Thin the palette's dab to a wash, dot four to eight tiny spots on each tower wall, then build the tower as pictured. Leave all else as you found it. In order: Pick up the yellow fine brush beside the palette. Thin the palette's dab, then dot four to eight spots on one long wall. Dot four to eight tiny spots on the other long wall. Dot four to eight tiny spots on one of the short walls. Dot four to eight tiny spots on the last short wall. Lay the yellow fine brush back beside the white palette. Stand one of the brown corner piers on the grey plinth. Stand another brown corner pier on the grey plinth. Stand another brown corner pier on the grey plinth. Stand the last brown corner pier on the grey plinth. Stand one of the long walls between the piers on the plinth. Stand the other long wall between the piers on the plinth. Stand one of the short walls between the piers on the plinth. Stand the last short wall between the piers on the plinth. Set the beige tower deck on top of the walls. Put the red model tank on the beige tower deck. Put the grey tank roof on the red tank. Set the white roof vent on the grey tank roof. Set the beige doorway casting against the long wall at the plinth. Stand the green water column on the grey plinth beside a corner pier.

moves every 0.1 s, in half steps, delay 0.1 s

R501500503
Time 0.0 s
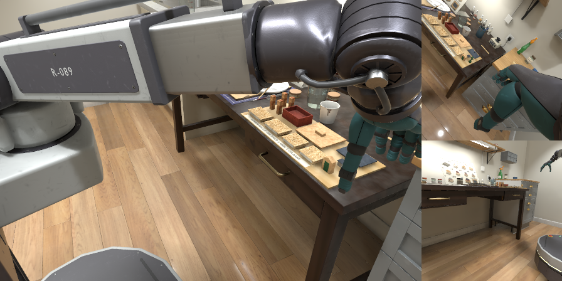C533 R559571334499600500576500565093t515490622i521603619m504605623r487605619l472602598e518526324

B503503500
B510511500
B520521500
B529531500
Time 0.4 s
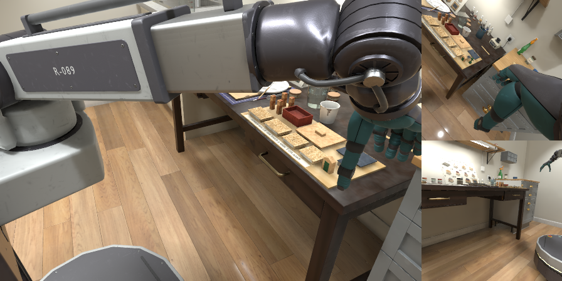C533 R559571338499600501576500565093t515490622i521603619m504605623r487605619l472601598e518526327

B536539500
B540544500
B542546501
B541545501
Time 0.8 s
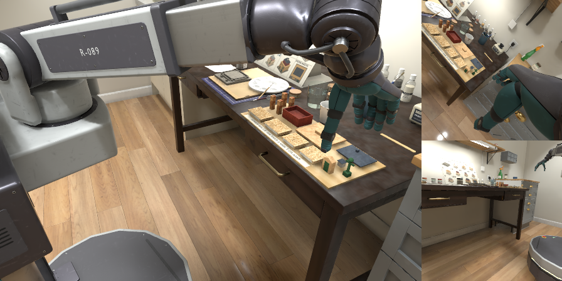C533 R560571361499600500576500565093t515490622i521603619m504605623r487605619l472602598e519526348

B537541500
B531533500
B524525500
B514515500
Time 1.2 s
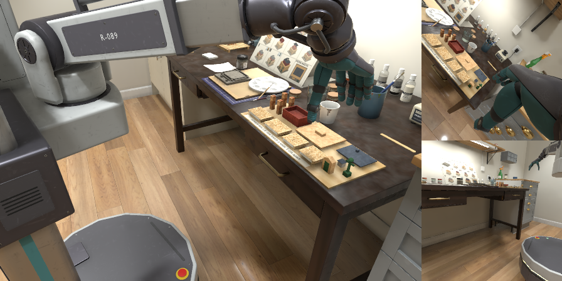C533 R561571383500600500576500565093t515490622i521603619m504605623r487605619l472602598e520526371

hold
hold
hold
hold
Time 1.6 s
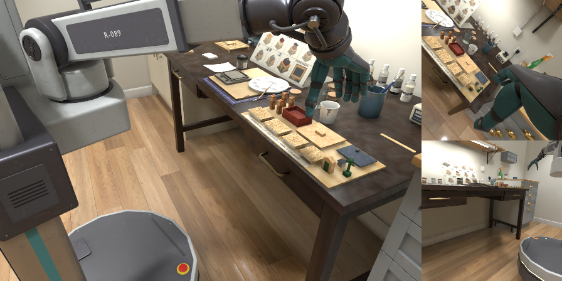C533 R561571386500600500576500565093t515490622i521603619m504605623r487605619l472602598e520526376

hold
hold
Re498498499
R501502503e500500500
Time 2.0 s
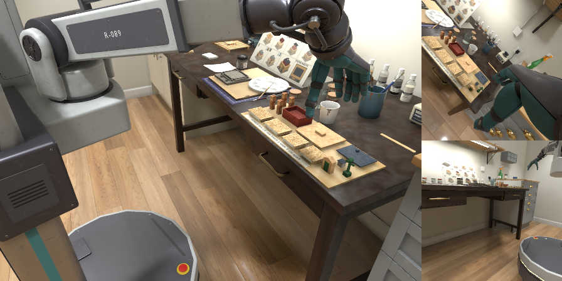C533 R561571386499600500576500565093t515490622i521603619m504605623r487605619l472602598e521526376

Re498498499
Re498496499
Re498494499
Re498494499
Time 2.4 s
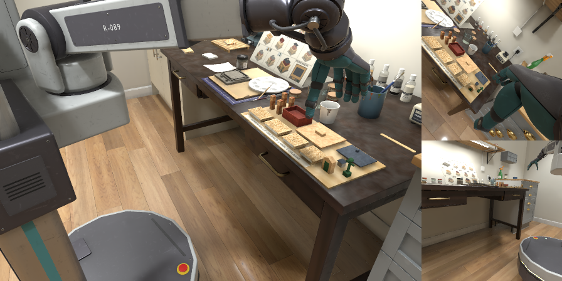C533 R561571386500600500576500565093t515490622i521603619m504605623r487605619l472602598e520525376

Re498492499
Re498492499
R500500500e498494499
Re498494499
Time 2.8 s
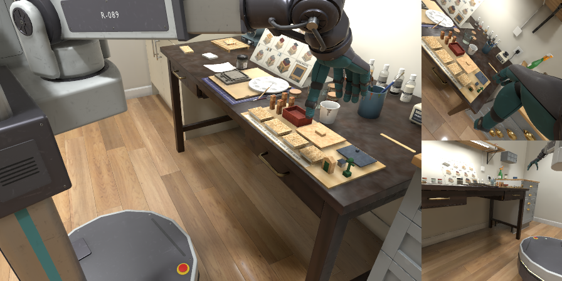C533 R561571386499600500576500565093t515490622i521603619m504605623r487605619l472602598e520524376

R501498503
R501496503e499494502
hold
hold
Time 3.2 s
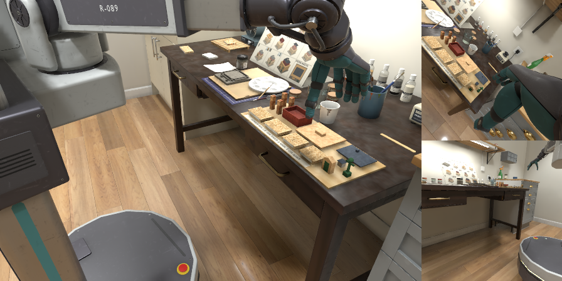C533 R561571386499600500576500565093t515490622i521603619m504605623r487605619l472602598e520523376

R501500503
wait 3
Rm500498500
Ri498500500m500480500r500490503l500497501
Ri496500500m500457492r500466500l501481506
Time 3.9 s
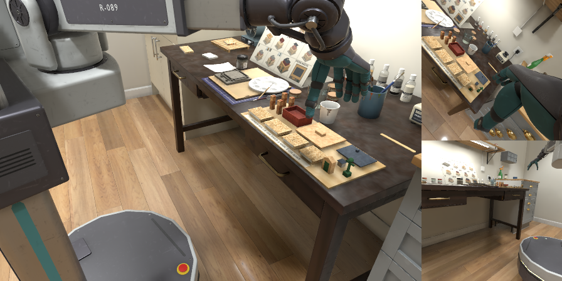C533 R561571386499600500576500565093t515490622i521603619m504604623r487605620l472601598e520523376

Ri495500500m502441473r502439482l505453501
Rm502455468r503442465l509439479
Rm502477477r505462460l509453470
Rm501493490r503486474l507478475
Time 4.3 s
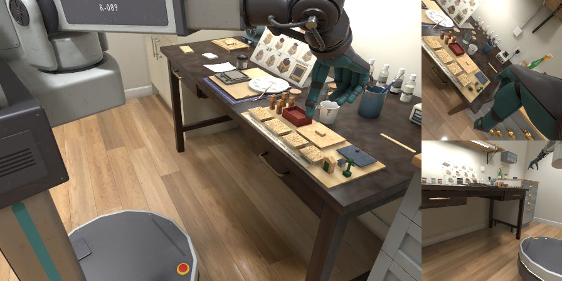C533 R561571386499600500576500565068t515490622i516603619m506542597r490540598l477545593e520523376

Rm500496493
Rt500501500r500499495l502498493
R501504513500502500500t500504500i499496501m500498496
R500508526500506500500t500508500i499493502
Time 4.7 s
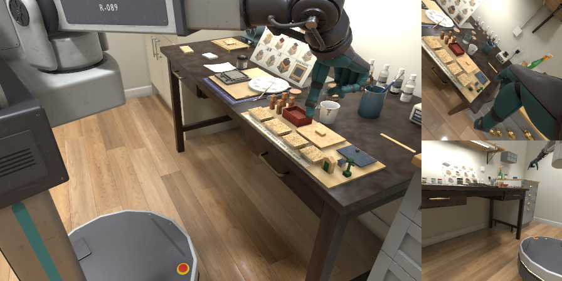C533 R561571386500600500576500565064t515491622i516603619m506537588r491532579l481533573e520523376

R500514552502512501500t500510500i500491503
R500522578502518501500t500510499i500492502
R501530602504524502500t500510495i500493500
R503536618504528500500t500511488i500491493
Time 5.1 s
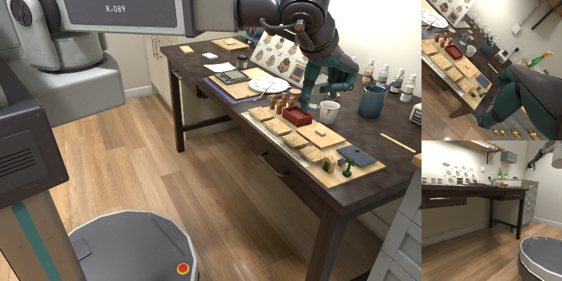C533 R561575398499600501582500557047t515502622i515593621m506536587r491532578l481532571e518525385

R508538625504530500500t500510487i500490488
R516538628504530500500t501510489i501490485
R520540628504530500500t501509493i501490489
R523540627504528500500t501510496i501490495
